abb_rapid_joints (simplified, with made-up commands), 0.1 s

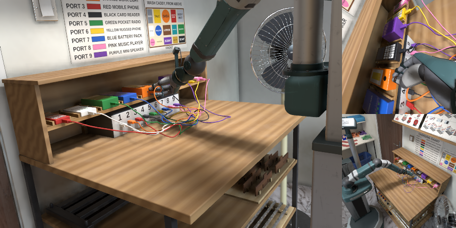R joints -81 64 72 -14 115, 169 799 916, -40 89 -21, 77 21 -61, 0, tips 18 41 123, 24 50 124, 6 56 125. Torso joints 645. Base. Camera -702 6 1117, 75 61 -25, 61 -79 -8
MoveAbsJ [-80.5,63.8,72.1,-13.8,115.0], v10, fine, tool0;
g_MoveTo 0.0;
Set_thumb [18.2,41.5,123.0];
Set_index [23.6,50.3,123.6];
Set_middle [6.3,56.2,124.8];
Set_torso [645.4];
Set_base [0.0,0.0,0.0];

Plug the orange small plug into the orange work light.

MoveAbsJ [-80.7,63.8,72.2,-14.2,115.1], v30, fine, tool0;
Set_thumb [17.7,60.0,115.0];
Set_index [21.6,43.8,121.1];
Set_middle [5.3,46.7,120.8];
Set_base [-0.2,0.0,0.0];
